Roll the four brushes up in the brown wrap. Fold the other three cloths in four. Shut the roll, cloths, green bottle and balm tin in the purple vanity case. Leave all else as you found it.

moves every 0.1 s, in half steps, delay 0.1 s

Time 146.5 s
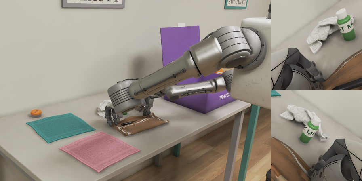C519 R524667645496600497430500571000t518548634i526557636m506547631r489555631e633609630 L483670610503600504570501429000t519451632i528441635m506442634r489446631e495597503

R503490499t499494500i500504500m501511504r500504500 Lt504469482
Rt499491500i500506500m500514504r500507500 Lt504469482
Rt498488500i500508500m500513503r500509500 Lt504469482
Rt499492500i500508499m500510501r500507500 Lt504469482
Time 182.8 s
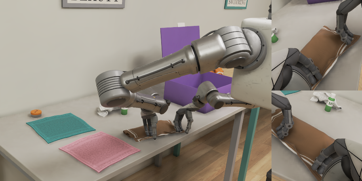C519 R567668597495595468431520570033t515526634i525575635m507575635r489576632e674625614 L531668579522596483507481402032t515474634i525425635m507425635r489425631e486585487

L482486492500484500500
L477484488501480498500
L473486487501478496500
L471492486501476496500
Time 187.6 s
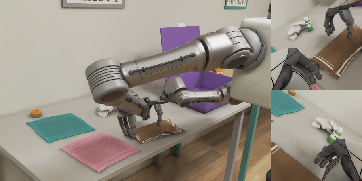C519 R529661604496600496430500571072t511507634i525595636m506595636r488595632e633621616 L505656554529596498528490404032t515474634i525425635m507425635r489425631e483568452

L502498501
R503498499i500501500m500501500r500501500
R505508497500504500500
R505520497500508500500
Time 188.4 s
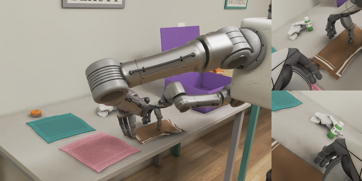C519 R529668603496600496435500576073t511507634i525596636m506596636r488596632e633623613 L505656555529596498528490404032t515474634i525425635m507425635r489425631e483568452

R503514499
R503510499
hold
hold
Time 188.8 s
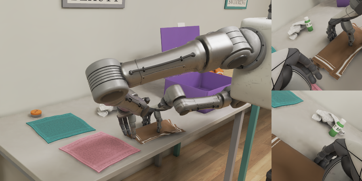C519 R529670603496600496435500576073t511507634i525596636m506595635r488596632e634624612 L505656555529596498528490404032t515474634i525425635m507425635r489425631e483568452

R502500501i500499500m500498500r500499500
Rm500499500r500497500
R504500499t500507500i500496500m500498500r500494500
Rt501515499i499492500m500496499
Rt501521498i499489499m500493499r500496500
Rt499495500i500502500m500499500r500503500
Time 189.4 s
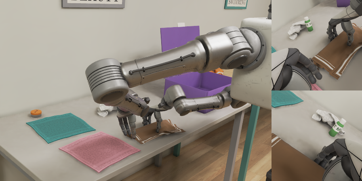C519 R530670603496600496435500576054t513519634i524588635m506591635r488590632e634624612 L505656555529596498528490404032t515474634i525425635m507425635r489425631e483568452

Rt498488500i501506500m500503501
Rt498485500i501507500
Rt499494500m500504501
Rt500499500
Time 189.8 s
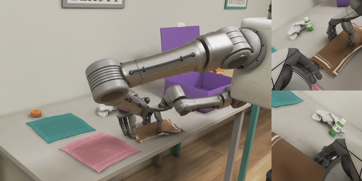C519 R530670603496600496435500576070t511507634i525594635m506593635r488594632e634624612 L505656555529596498528490404032t515474634i525425635m507425635r489425631e483568452

Rt501503500i500497500m500499500r500499500
Rt500505500m500499500r500495500
R503500499t501511500i499494500m500497500r500494500
Rt501518499i499490500m500494500r500494500
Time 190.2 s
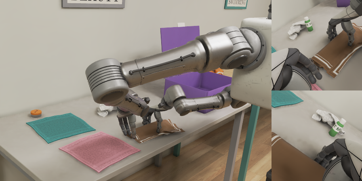C519 R529670603496600496435500576063t512512634i525590635m506592635r488590632e634624612 L505656555529596498528490404032t515474634i525425635m507425635r489425631e483568452

Rt501519498i499489499m500492499r500495500
R505498497t501516497i500489499m500490499r500494500
Rt500510498i500491499m500492499r500493500
R504498499t500506499r500493499
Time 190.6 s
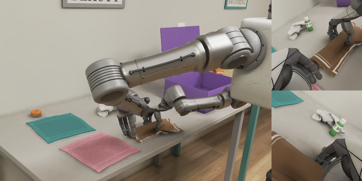C519 R530670603496600496435500576036t515529632i525580635m506582634r489583632e634624612 L505656555529596498528490404032t515474634i525425635m507425635r489425631e483568452

R504500499t499501500i500495500m500496500r500493499
Rt499498501m500497501r500494500
R503498499t499501500m500497500r500495500
Rt499503500i500497500m500497500r500496500
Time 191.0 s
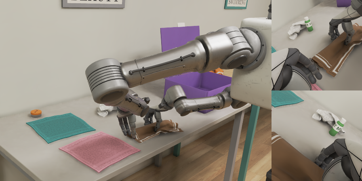C519 R530670603496600496435500576033t515528633i525576635m506578635r489576632e634624612 L505656555529596498528490404032t515474634i525425635m507425635r489425631e483568452

R503498497t500505500i500496500m500497500r500496500
Rt500512498i500493499m500495500
R504498499t501513497i499492498m500495499r500496500
Rt501515496i499491498m500495499r500495499
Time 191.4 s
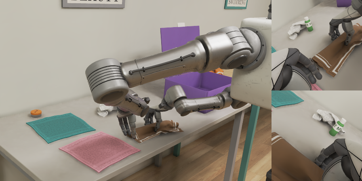C519 R530670602496600496434500576029t515529634i525574635m506574635r488574632e634625611 L505656555529596498528490404032t515474634i525425635m507425635r489425631e483568452

Rt501517496i499489498m500494499
Rt501517496
Rt501517496r500497500
R504504499t501518495i499489497m500494498r500496500
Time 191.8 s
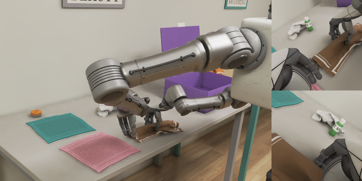C519 R530670602496600496435500576027t515530634i525573635m507573635r488571632e634624612 L505656554529596498528490404032t515474634i525425635m507425635r489425631e483568452

Rt501518495i499488497
R504504499t501518495
Rt501518495r500495498
Rt501519495
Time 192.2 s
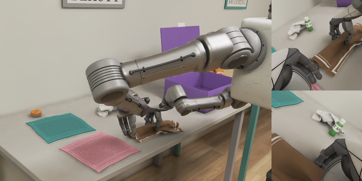C519 R530670602496600496434500576026t515530634i524572635m507572635r488571632e634624612 L505656555529596498528490404032t515474634i525425635m507425635r489425631e483568452

Rt501519495
Rt502519495r500497499
Rt502519495m500494499
Rt502519494
Rt502519494
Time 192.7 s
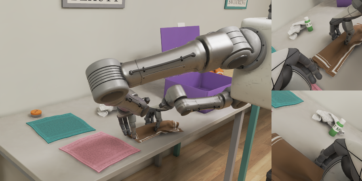C519 R530670602496600496435500576026t515530634i524572635m507572635r488570631e634624611 L505656555529596498528490404032t515474634i525425635m507425635r489425631e483568452

Rt502519494i499489497
Rt502519495
Rt502519495
Rt502519495
Rt502519494
Rt502519494
R504500501t502519494
R502492501t502519494
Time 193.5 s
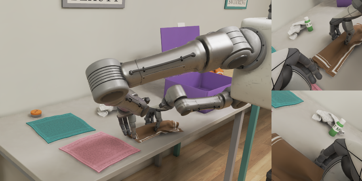C519 R530669602496600496435500576026t515530634i524572635m507572635r488570631e634624612 L505656555529596498528490404032t515474634i525425635m507425635r489425631e483568452

R502484501t501517495i499490497
R502480501t500510498i500494499m499496499r500499500
R501478503t500507499i500495499m499498499e492492510
R499474504t500507498i500495499m500499499e491490510
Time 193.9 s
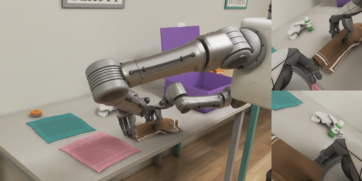C519 R530666602496600496435500576018t516535633i525569635m506568634r488569631e634624613 L505656555529596498528490404032t515474634i525425635m507425635r489425631e483568452

R499476502t500508498i499494499m500498500e492492506
R500480500t500510498i499493499m500498500e492494504
Rt500510497e495496503
Rt501512497i499492498m500497499r500498500
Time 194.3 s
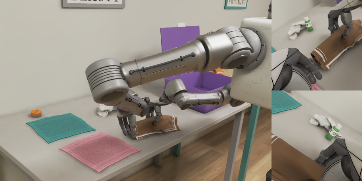C519 R530662603496600496435500576016t516536633i525568635m506568634r488569631e633623614 L505656555529596498528490404032t515474634i525425635m507425635r489425631e483568452

Rt501514496i499491497m500496499
Rt501514496i499490497
Rt501516495i499490497m500496499r500498499
Rt501516495r500498499
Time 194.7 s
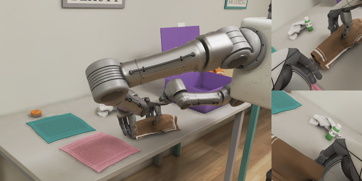C519 R530662603496600496435500576014t516536633i525567634m506566634r488567631e633623614 L505656555529596498528490404032t515474634i525425635m507425635r489425631e483568452

Rt501516495
Rt501516495
Rt501516495i499490498
Rt501516495
R502494501t501516494
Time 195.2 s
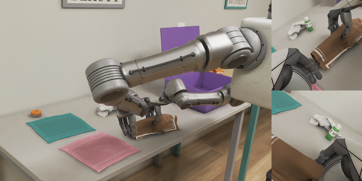C519 R530662603496600496435500576014t516537633i525567635m506565634r488567630e633623614 L505656555529596498528490404032t515474634i525425635m507425635r489425631e483568452

R501490503t501517494i499489497m500496499
R499486504t501517494
R498482506t501517495
R496480505t501517495
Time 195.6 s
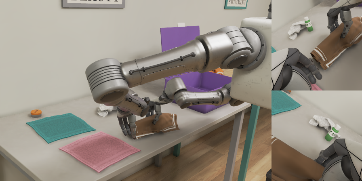C519 R529661603496600496435500576014t516536633i525567635m506565634r488567630e632622614 L505656555529596498528490404032t515474634i525425635m507425635r489425631e483568452

R496478505t501517495
R496478507t502518494i498489497m500496499
R494476511t502518494
R492474512t502518494
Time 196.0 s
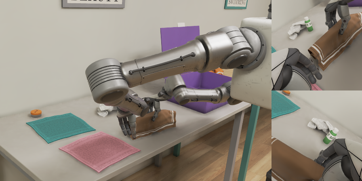C519 R528656605496600496435500576014t516536634i525567635m507565634r488567630e630620615 L505656555529596498528490404032t515474634i525425635m507425635r489425631e483568452

R489470513t502518494
R487468515t502518494e479484514
R487468515t502518494e479482514
R487470515t502518494e481484513
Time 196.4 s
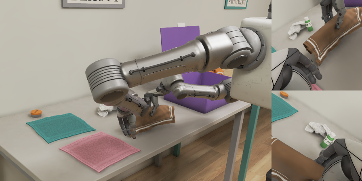C519 R525651608496600496435500576014t516536634i525567635m507565634r488567630e627618618 L505656555529596498528490404032t515474634i525425635m507425635r489425631e483568452

R489474513t502518494e482484509
R489476513t502518494
R492480510t502518494
R496488505t502518494
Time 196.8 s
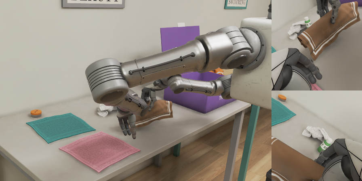C519 R522646611496600496434500576014t516536634i525567635m507565634r488567630e624615619 L505656555529596498528490404032t515474634i525425635m507425635r489425631e483568452

R501494503t502518494
Rt502518494
Rt502518494
Rt502518494
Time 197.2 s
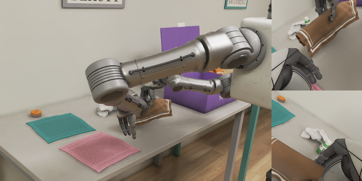C519 R522645611496600496435500576014t516536634i525567635m507565634r488567630e624615620 L505656555529596498528490404032t515474634i525425635m507425635r489425631e483568452

Rt502518494
Rt502518494
Rt502518494
Rt502518494
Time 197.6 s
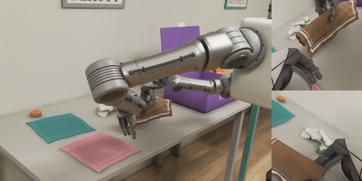C519 R522645611496600496435500576014t516536634i525567635m507565634r488567630e624615620 L505656555529596498528490404032t515474634i525425635m507425635r489425631e483568452

Rt502518494
Rt502518494
Rt502518494
Rt502518494
Rt502518494
R508496509t502518494
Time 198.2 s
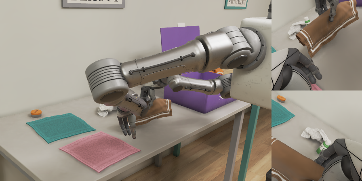C519 R522645611496600496435500576014t516536634i525567635m507565634r488567630e624615620 L505656555529596498528490404032t515474634i525425635m507425635r489425631e483568452

R514496521t502518494
R522496535t502518494
R529496547500498500500t502518494
R535494553500496500500t502518494
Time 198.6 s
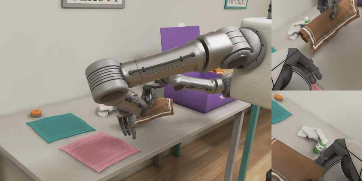C519 R526644619496600496434500575014t516536634i525567635m507565634r488567630e628614623 L505656555529596498528490404032t515474634i525425635m507425635r489425631e483568452

R540496557500496500500t502518494e545486536
R541496555t502518494e548484534
R540496551500498500500t502518494
R541498547500496500500t502518494
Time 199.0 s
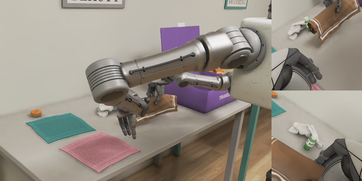C519 R533644629496600496432500574014t516536634i525567635m507565634r488567630e639611629 L505656555529596498528490404032t515474634i525425635m507425635r489425631e483568452

R542500545t502518494
R544502546500498500500t502518494
R545502544t502518494
R545506544500498500500t502518494e548486520
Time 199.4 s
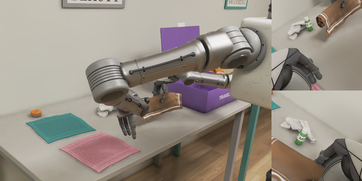C519 R542645639496600496431500572014t516536634i525567635m507565634r488567630e649610633 L505656555529596498528490404032t515474634i525425635m507425635r489425631e483568452

R541506541t502518494
R537508535500498500500t502518494
R532508529t502518494
R527510519t502518494
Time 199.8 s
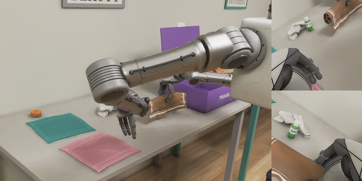C519 R550647647496600496430500571014t516536634i525567635m507565634r488567630e658607636 L505656555529596498528490404032t515474634i525425635m507425635r489425631e483568452

R527514509t502518494
R530516499t502518494
R534518492498500499500t502518494
R535520484t502518494
